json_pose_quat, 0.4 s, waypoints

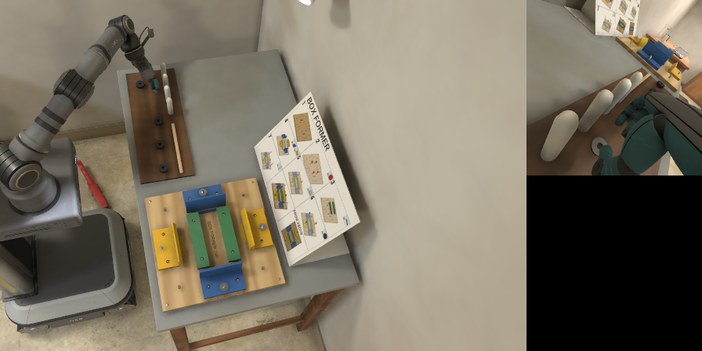R 470 324 40, 20 4 -98, 21 -98 0, 19, tips 14 17 90, 14 62 91, 6 37 62. Base. Camera 438 -763 1375, 20 44 -88, 96 -25 9
{"arm": {"position": [0.470, 0.324, 0.040], "rotation": [0.010, -0.989, -0.103, -0.104], "gripper": 0.019, "thumb": [0.014, 0.017, 0.090], "index": [0.014, 0.062, 0.091], "middle": [0.006, 0.037, 0.062]}, "base": [0.000, 0.000, 0.000]}

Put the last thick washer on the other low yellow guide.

{"arm": {"position": [0.469, 0.323, 0.005], "rotation": [0.012, -0.989, -0.103, -0.105], "gripper": 0.020, "thumb": [0.014, 0.017, 0.091], "index": [0.013, 0.062, 0.091]}}
